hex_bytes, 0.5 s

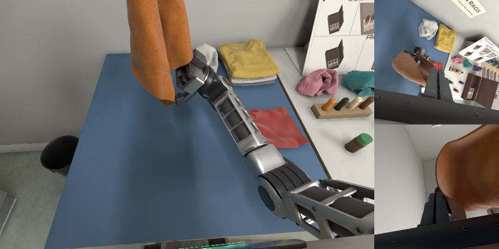R -68 221 358, -74 -67 -6, 8 0 -100, 2. L -50 -49 333, 34 85 40, 89 -43 16, 2. Base. Head -5 55. Camera 545, 0 82 57, 100 0 0

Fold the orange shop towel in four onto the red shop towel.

800800800800800800F44800800800800800800FFF800800800800800
